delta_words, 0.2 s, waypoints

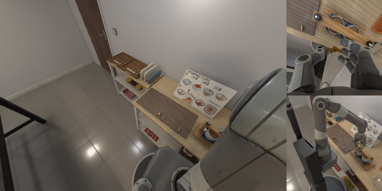R 496 592 152, 0 100 0, 92 0 -38, 39, tips 0 -30 176, 30 26 177, 0 32 179, -30 25 177. Base. Camera 835, 0 79 61, 100 0 0

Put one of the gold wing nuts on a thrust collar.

R right 72 up 17 near 31 cw 2 close 14t500505498i500500500m500492499r500501500 B501500500
